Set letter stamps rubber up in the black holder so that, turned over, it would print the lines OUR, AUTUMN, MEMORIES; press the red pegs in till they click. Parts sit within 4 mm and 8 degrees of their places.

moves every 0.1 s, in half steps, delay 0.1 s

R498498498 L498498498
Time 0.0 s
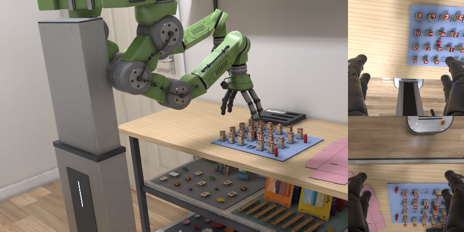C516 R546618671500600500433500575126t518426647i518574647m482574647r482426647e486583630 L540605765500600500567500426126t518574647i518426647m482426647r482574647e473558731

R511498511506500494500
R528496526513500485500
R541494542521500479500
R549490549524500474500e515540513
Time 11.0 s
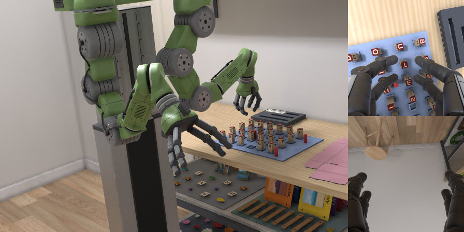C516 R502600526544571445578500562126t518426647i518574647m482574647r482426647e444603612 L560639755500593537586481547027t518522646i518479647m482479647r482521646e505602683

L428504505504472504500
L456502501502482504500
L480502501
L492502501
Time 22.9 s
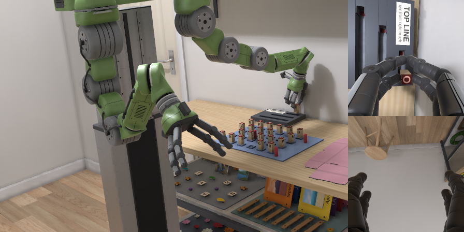C516 R502600526544571445578500562126t518426647i518574647m482574647r482426647e444603612 L623652797489592536574483566000t518507646i518494646m482485646r482516646e569578730

L498516498
L498516498
L500514498
L500510496
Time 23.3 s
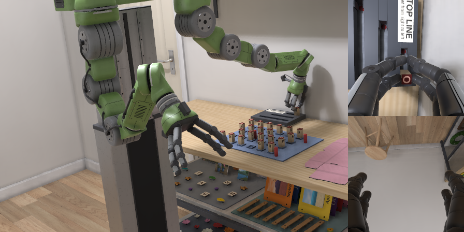C516 R502600526544571445578500562126t518426647i518574647m482574647r482426647e444603612 L624655796489593534574485566000t518507646i518494646m482485646r482516646e570577731

L498506498
hold
L496500500
hold
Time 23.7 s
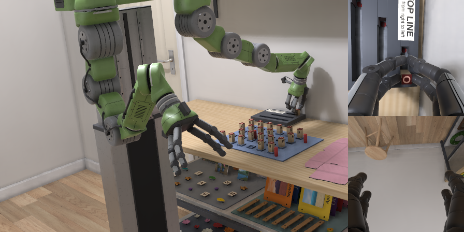C516 R502600526544571445578500562126t518426647i518574647m482574647r482426647e444603612 L624657796489593534574485566000t518507646i518494646m482485646r482516646e570577731

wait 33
Lt500499500i500503499m500504499r500496499
Lt500505500i500496500m500500499r500500499
Lt500512501i500487501m500495500r500504500
Lt500513500i500484500m500494500r500506500
Li500488501m500494501
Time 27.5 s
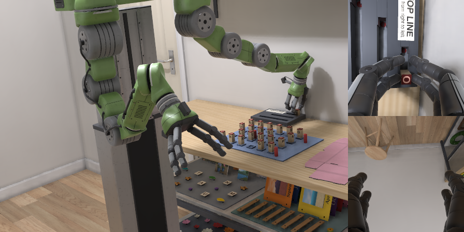C516 R502600526544571445578500562126t518426647i518574647m482574647r482426647e444603612 L624657796489593534574484566018t518518647i518484646m482481646r482519646e570577731

Lt500504500
Lm500499500
Li500499500
L496496500
L496494500
L496484498
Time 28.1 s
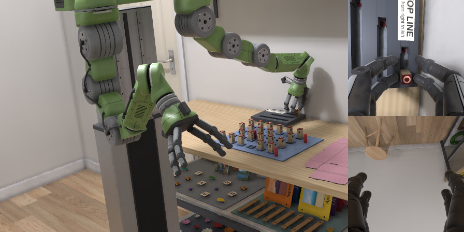C516 R502600526544571445578500562126t518426647i518574647m482574647r482426647e444603612 L624657796489593534574484566028t518522647i518478647m482478646r482522646e570577731

L492464497
L477454491
L453460479
L426472467
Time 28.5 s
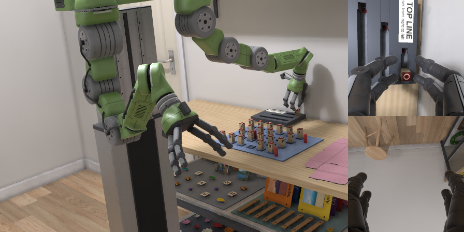C516 R503600526544571445578500562126t518426647i518574647m482574647r482426647e444603612 L621650795489593534574484566028t518522647i518478647m482478646r482522646e563584727

L401484458502500500500
L387494453502500502500
L383498449
L383500451500500502500
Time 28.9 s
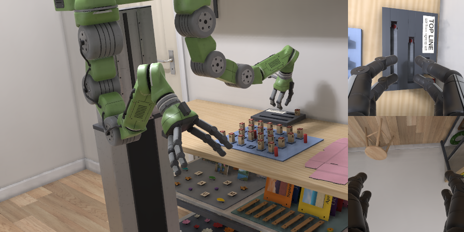C516 R502600526544571445578500562126t518426647i518574647m482574647r482426647e444603612 L600647786490593536574482565028t518522647i518478647m482478646r482522646e544598714

L383502451502500502500
L385502451
L385500449
L389504453500500502500
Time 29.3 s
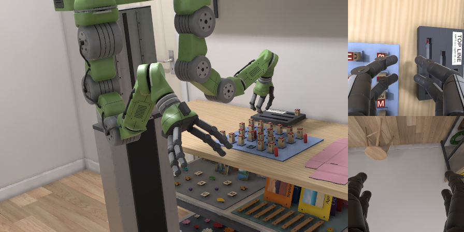C516 R502600526544571445578500562126t518426647i518574647m482574647r482426647e444603612 L579647777491592537574481564028t518522647i518478647m482478646r482522646e528603704

L399510456502500502500
L420516465
L446524477
L471524490
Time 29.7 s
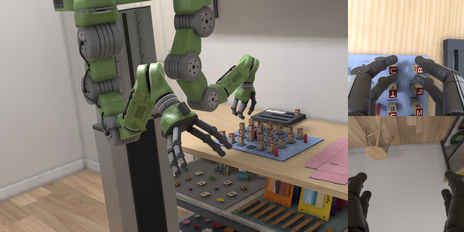C516 R502600526544571445578500562126t518426647i518574647m482574647r482426647e444603612 L557649768491592539574480564028t518522647i518478647m482478646r482522646e511606688

L488514497
hold
hold
hold
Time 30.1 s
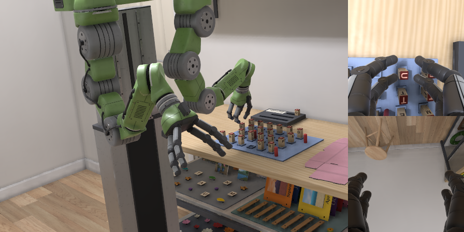C516 R502600526544571445578500562126t518426647i518574647m482574647r482426647e444603612 L555651767490592538574481564028t518522647i518478647m482478646r482522646e510606687

hold
hold
L500500502
hold
hold
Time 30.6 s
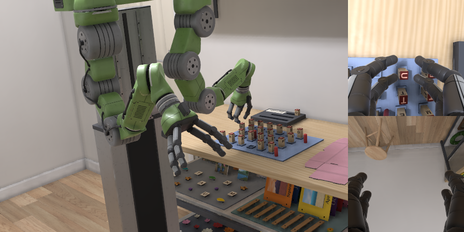C516 R502600526544571445578500562126t518426647i518574647m482574647r482426647e444603612 L555651767490592538574481564028t518522647i518478647m482478646r482522646e510606687

L498500500502500500500
hold
L498502500t500498500i500503500m500502500r500498500
L498514502t500495500i500505500m500505500r500496500
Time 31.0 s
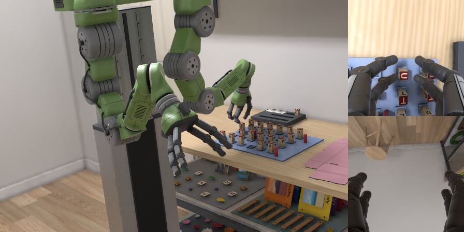C516 R502600526544571445578500562126t518426647i518574647m482574647r482426647e444603612 L555651767490592539574481564027t518521647i518479647m482479646r482522646e510606687

L498526502t500495500i500505500r500496500
L498526502t500495500i500505500m500505500r500496500
L500520502t500495500i500505500m500505500r500496500
L500510502500502500500t500495500i500505500m500505500r500496500
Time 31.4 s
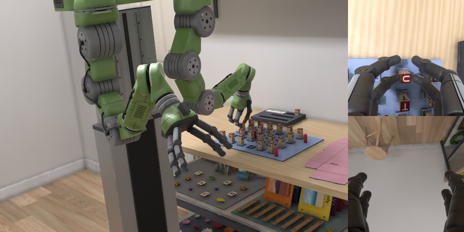C516 R502600526544571445578500562126t518426647i518574647m482574647r482426647e444603612 L555656767490592539574481564014t518515647i518485647m482484647r482517646e510608686

L498504500t500495500i500505500m500500499r500501500
Lt500495500i500505500m500499500r500501500
Lt500495500i500506500
Lt500495500i500506500
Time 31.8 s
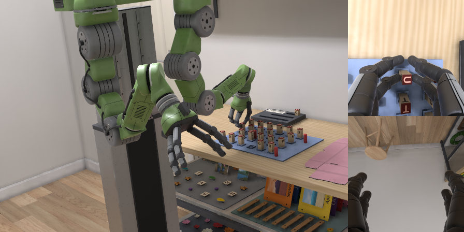C516 R502600526544571445578500562126t518426647i518574647m482574647r482426647e444603612 L555657767490592539575481563002t518508647i518491647m482484647r482518647e509608686

Lt500499500i500502500m500502500r500498500
Lt500496498i500507497m500508498r500492498
Lt500491495i500514493m500515494r500485494
Lt500486493i500520489m500521490r500479491
Lt500492497i500511495m500513495r500488496
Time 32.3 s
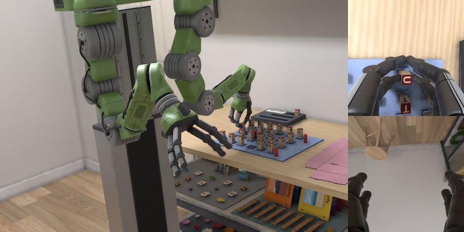C516 R502600526544571445578500562126t518426647i518574647m482574647r482426647e444603612 L555657767490592539575481563000t518506646i518494646m482486646r482515646e509608686

L500496500t500498500i500504499m500505499r500495499
L500490500t500499499i500503499
Re500502500 L500470502i500503498m500506498e502486502
L500446502
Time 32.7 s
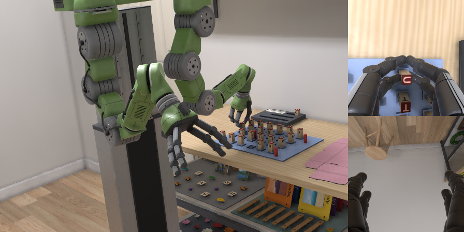C516 R502600526544571445578500562126t518426647i518574647m482574647r482426647e444603612 L555656767490592539575481563000t518506647i518494647m482485647r482516647e509607686

L508436507
L521440513498498500500
L546458527
L569478540
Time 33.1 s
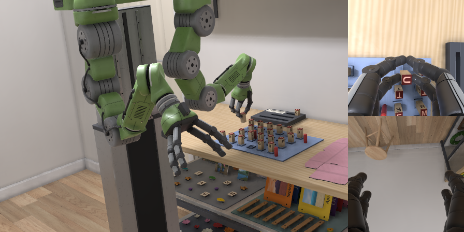C516 R502600526544571445578500562126t518426647i518574647m482574647r482426647e444603612 L558643769490592539574481564000t518506646i518493646m482485647r482516647e515603692

L587492549
L597498552500498500500
L600498556
L600498556
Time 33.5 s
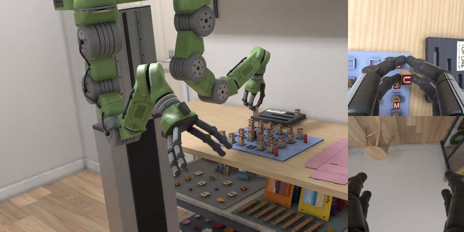C516 R502600526544571445578500562126t518426647i518574647m482574647r482426647e444603612 L575642777489592538574482565000t518506646i518493646m482485647r482516647e527601703

L600498554
L600498554
L600496554502500496500
L598498554
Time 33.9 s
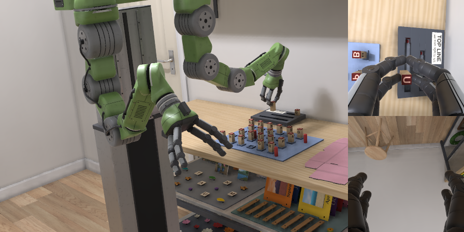C516 R502600526544571445578500562126t518426647i518574647m482574647r482426647e444603612 L597642789488592538574483565000t518506646i518493646m482485647r482516647e545595716

L587500549502500498500
L573502541502500498500
L550506529
L527514514
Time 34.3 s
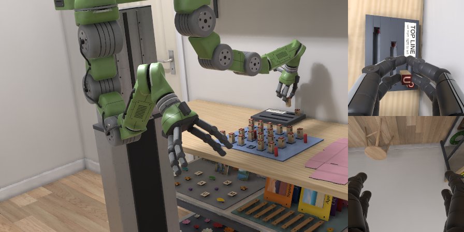C516 R503600526544571445578500562126t518426647i518574647m482574647r482426647e444603612 L616642799487592538573483566000t518506646i518493646m482485647r482516647e562582728

L510528505
L500540500500500496500
L496538500
L498526500
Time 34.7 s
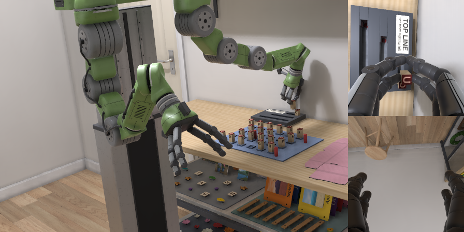C516 R502600526544571445578500562126t518426647i518574647m482574647r482426647e444603612 L620649800489592538573482566000t518506646i518493646m482485647r482516647e566579731

hold
hold
L496498500
hold
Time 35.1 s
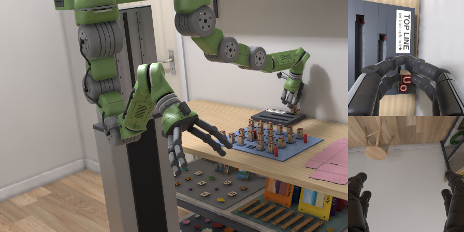C516 R502600526544571445578500562126t518426647i518574647m482574647r482426647e444603612 L620651801489592538573481566000t518506646i518493646m482485647r482516647e566580731

hold
hold
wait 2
L498496498
hold
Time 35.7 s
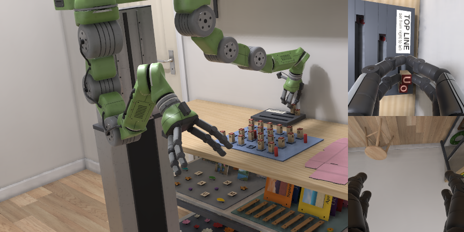C516 R502600526544571445578500562126t518426647i518574647m482574647r482426647e444603612 L620651801489592538573481566000t518506646i518493646m482485647r482516647e566580731

hold
L496498500
L496500498
L498502496496500500500
L500506494494500500500
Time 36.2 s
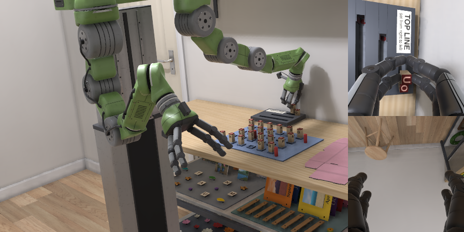C516 R502600526544571445578500562126t518426647i518574647m482574647r482426647e444603612 L620652800489592537573482566000t518506646i518493646m482485647r482516647e566579731

L500512496
L498518498
L500516498
L500514496
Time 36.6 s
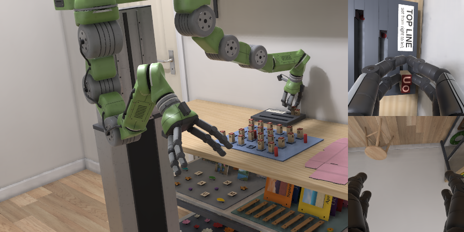C516 R502600526544571445578500562126t518426647i518574647m482574647r482426647e444603612 L620655799489593536573483566000t518506646i518493646m482485647r482516647e568578732

L500508498500502500500
L498506498
L498500500500500500500
hold
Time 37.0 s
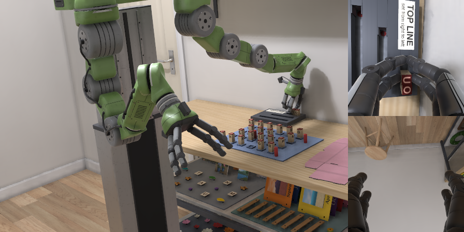C516 R502600526544571445578500562126t518426647i518574647m482574647r482426647e444603612 L621657799489593536573484566000t518506646i518493646m482485647r482516647e568577732

L496498500
hold
hold
Lt500498499
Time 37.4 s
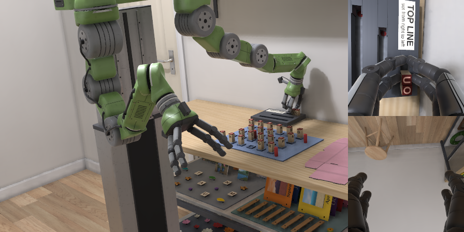C516 R502600526544571445578500562126t518426647i518574647m482574647r482426647e444603612 L621657799489593536573484566000t518506646i518493646m482485647r482516647e568577732

Lt500502500i500499500m500503499r500497499
L498496500t500510500i500491500m500498499r500502499
Lt500515501i500485501m500493500r500505500
Lt500513501i500486501m500493500r500506500
hold
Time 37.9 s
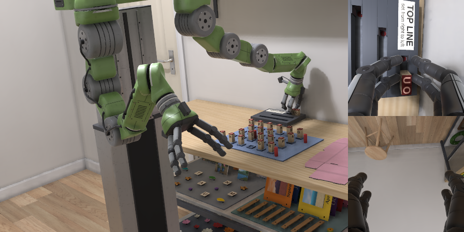C516 R502600526544571445578500562126t518426647i518574647m482574647r482426647e444603612 L621657799489593536573484566019t518518647i518483647m482481646r482519646e569577732

Li500496500r500502500
hold
Lt500499500i500500499
L496496498
L496492498
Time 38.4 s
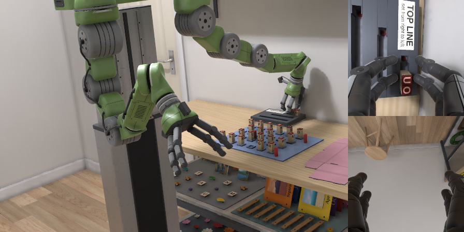C516 R502600526544571445578500562126t518426647i518574647m482574647r482426647e444603612 L621657799489593536573484566028t518522647i518478646m482478647r482522646e568577732

L494474496500498500500
L490456493500496500500
L470456472498484498500i500500501
L451464451498472496500
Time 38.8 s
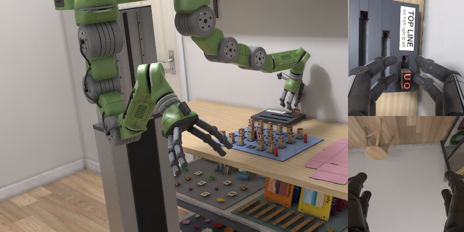C516 R502600526544571445578500562126t518426647i518574647m482574647r482426647e444603612 L618650797488593535570483570028t518522647i518478646m482478647r482522646e564581729

L429480428498460496500
L416490413498452496500
L408498404496448498500
L408500404496448498500
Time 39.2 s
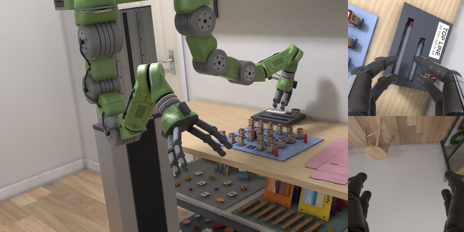C516 R502600526544571445578500562126t518426647i518574647m482574647r482426647e444603612 L601647780482594529544482588028t518522647i518478647m482478647r482522646e550593717

L408502404498448496500
L408502404498448496500
L410502404498448498500
L410502404498448498500
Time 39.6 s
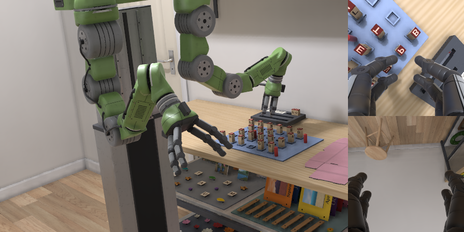C516 R502600526544571445578500562126t518426647i518574647m482574647r482426647e444603612 L582647759477595521508481598028t518522647i518478647m482478647r482522646e534600704

L410504404498448496500
L412504403498448496500
L412502403500448498500
L414502405500448498500
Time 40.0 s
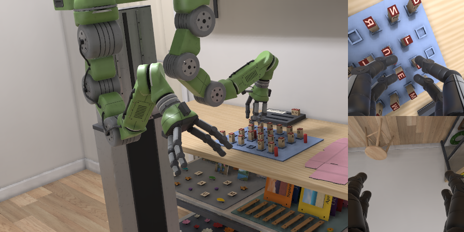C516 R502600526544571445578500562126t518426647i518574647m482574647r482426647e444603612 L563647739475596512471481594028t518522647i518478647m482478647r482522646e515602691

L420508413500448498500
L431516424500450498500
L453524447500460500500
L472526468500472502500
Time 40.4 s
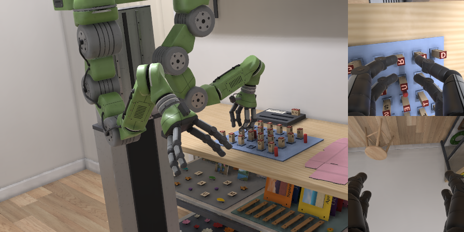C516 R502600526544571445578500562126t518426647i518574647m482574647r482426647e444603612 L550649724475597505443481580028t518522647i518478647m482478647r482522646e502602683

L485520485498484502500
L494510496498494500500
hold
hold
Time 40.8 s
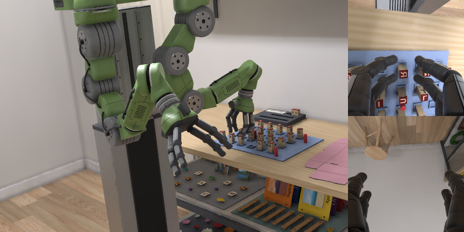C516 R502600526544571445578500562126t518426647i518574647m482574647r482426647e444603612 L547652721475597503436481574028t518522647i518478647m482478647r482522646e498604681

hold
hold
L500500502
hold
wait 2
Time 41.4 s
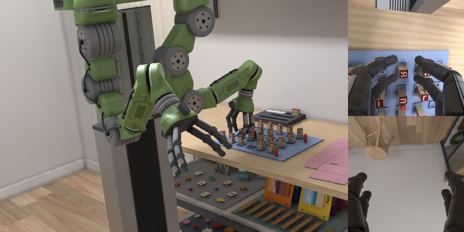C516 R502600526544571445578500562126t518426647i518574647m482574647r482426647e444603612 L548652721475597503436481574028t518522647i518478647m482478647r482522646e498604681

L498516500t500494500i500506500m500505500r500495500
L500528500e498512498
L500528500t500494500i500506500m500505500r500495500e496508498
L498520500t500494500i500506500m500505500r500495500e496502498
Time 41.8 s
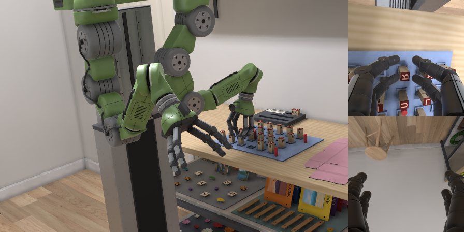C516 R502600526544571445578500562126t518426647i518574647m482574647r482426647e444603612 L548656721474597503436481574017t518516647i518483647m482482647r482518646e498606681

L498510500t500494500i500506500m500505500r500495500
Lt500494500i500506500m500505500r500498500
Lt500494500i500506500m500500499r500500499
L498500502t500494499i500506499r500500499
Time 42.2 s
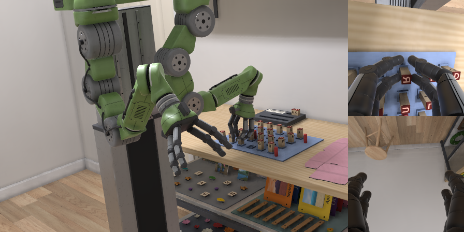C516 R502600526544571445578500562126t518426647i518574647m482574647r482426647e444603612 L548658721475597503436481574004t518509647i518489647m482484647r482516647e498606681

Lt500499499i500503499m500504499r500497499
Lt500497498i500507497m500510498r500491498
Lt500492496i500513494m500516495r500484495
Lt500487494i500518490m500522491r500478491
